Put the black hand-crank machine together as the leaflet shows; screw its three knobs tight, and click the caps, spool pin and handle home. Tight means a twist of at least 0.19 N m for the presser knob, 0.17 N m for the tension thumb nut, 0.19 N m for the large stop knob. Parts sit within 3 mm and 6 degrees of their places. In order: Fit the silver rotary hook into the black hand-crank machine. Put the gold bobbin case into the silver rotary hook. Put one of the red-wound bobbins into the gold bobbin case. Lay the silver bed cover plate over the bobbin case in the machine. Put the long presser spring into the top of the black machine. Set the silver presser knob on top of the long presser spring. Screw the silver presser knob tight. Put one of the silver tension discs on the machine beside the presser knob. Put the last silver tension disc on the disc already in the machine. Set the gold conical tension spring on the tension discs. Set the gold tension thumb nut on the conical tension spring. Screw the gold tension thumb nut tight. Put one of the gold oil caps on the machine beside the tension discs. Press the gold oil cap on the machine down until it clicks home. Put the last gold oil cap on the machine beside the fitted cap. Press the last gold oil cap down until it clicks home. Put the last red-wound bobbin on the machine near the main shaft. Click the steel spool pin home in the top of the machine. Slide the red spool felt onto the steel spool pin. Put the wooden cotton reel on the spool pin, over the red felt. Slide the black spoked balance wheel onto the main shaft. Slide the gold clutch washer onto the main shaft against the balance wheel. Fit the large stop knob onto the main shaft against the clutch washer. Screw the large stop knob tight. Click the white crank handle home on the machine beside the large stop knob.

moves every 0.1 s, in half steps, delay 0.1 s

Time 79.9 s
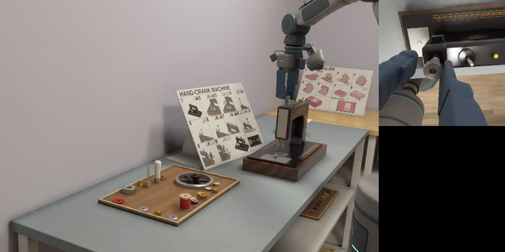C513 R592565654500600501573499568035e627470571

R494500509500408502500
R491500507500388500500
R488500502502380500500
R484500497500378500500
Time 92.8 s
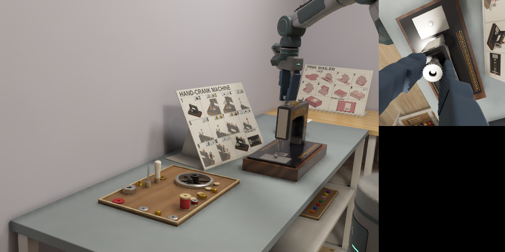C513 R589567655500600500484500599024e626471573

R513496496500618498500
R511496494500618498500
R510496491500614500500
R505496493500576500500
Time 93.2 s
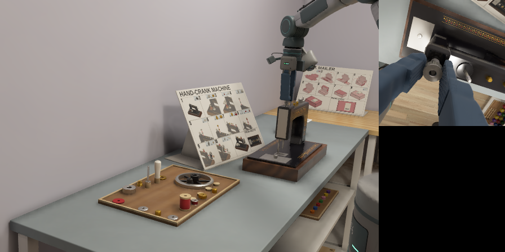C513 R592567655500600500563500577024e627471572

R503496496500532500500
hold
R500496498
R502498498
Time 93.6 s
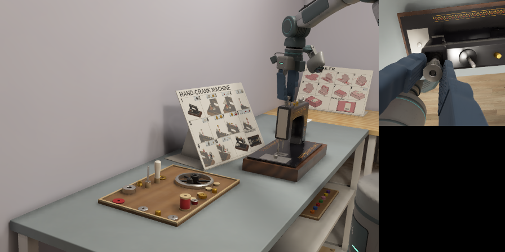C513 R592567654500600500580500560024e627470572

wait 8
R502496498500500500511
R500496498
hold
hold
hold
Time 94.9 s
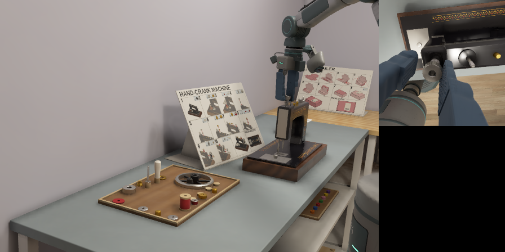C513 R592567654500600500580500560035e627471572

hold
R502496498500488500500
R502496502500466500500
R499498508502434500500
R494498509502404500500
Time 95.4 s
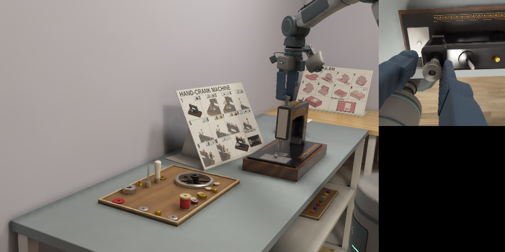C513 R592567655500600500568500573035e627471572

R489498504500386500500
R486496500500380500500
R484498497500378502500
R487498494500378502500
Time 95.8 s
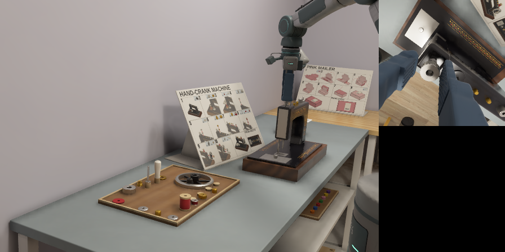C513 R589567656501600500493500600035e625472574

R487498492500378502500
R490496488502378502500
R492496485502380502500
R495496481500380500500
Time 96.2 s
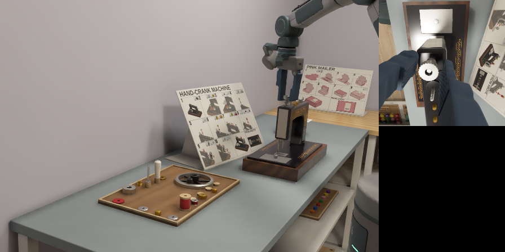C513 R586567655500600500418500558035e624472572

R497498481500378500500
R499498482500378502500
R505496483500380502500
R509496483500380500500
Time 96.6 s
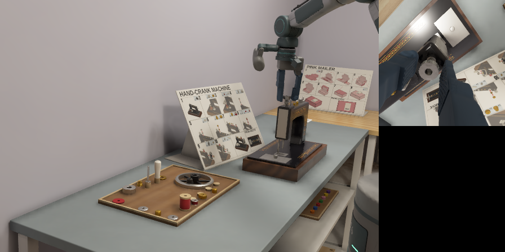C513 R585567651500600500404500473035e625470570

R513498484500378500500
R514498486500378500500
R518496491500378500500
R517496493500378500500
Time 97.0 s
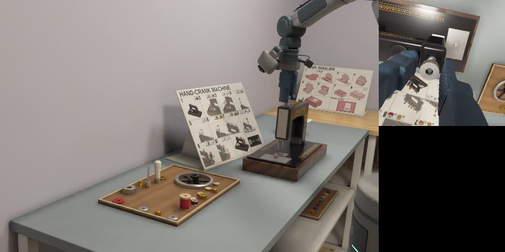C513 R588567649500600501459501409035e626469568

R519498497498380500500
R518498501498380500500
R517498505500378500500
R515496507500378500500
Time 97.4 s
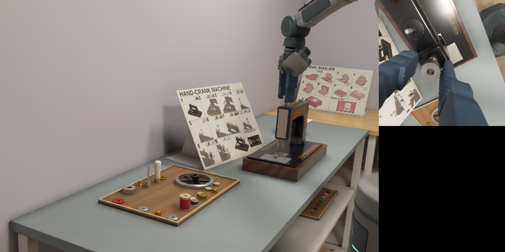C513 R591567649500600500545500411035e627468568

R513496508500378500500
R508498512500378500500
R504498511500392500500
R499498508500418500500
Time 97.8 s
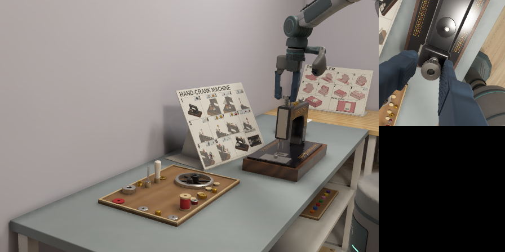C513 R593567651500600500597500478035e628469570

R497496504502450500485
R498496500502478500500
hold
hold
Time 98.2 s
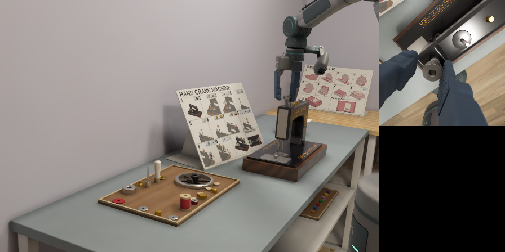C513 R593567652500600500600500509029e627470570

hold
hold
R498496498500512502495
R499496496500534502500
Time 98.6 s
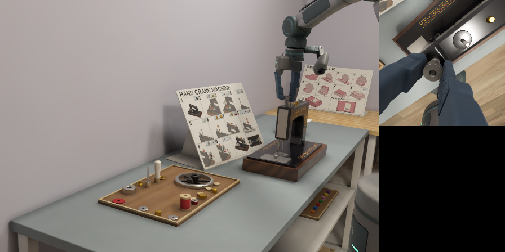C513 R593567652501600500600499509024e627470570

R499496492500566500500
R498496489502594500500
R494496489502612500500
R492496488500618500500
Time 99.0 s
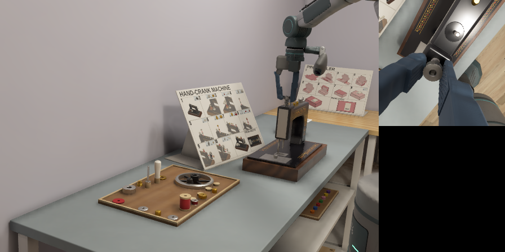C513 R593567651500600500595500467024e627469569

R489496490500618502500
R489496492500618502500
R489496494500618502500
R488496496500620500500
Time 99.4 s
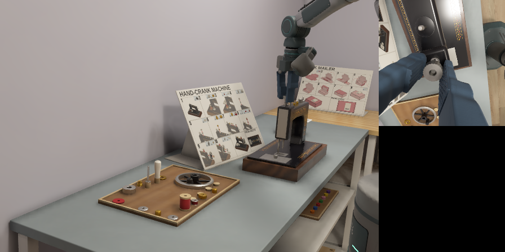C513 R591567649501600500528500404024e627469568

R488496500500620500500
R488496502500618502500
R489496504502618502500
R491496507502618500500
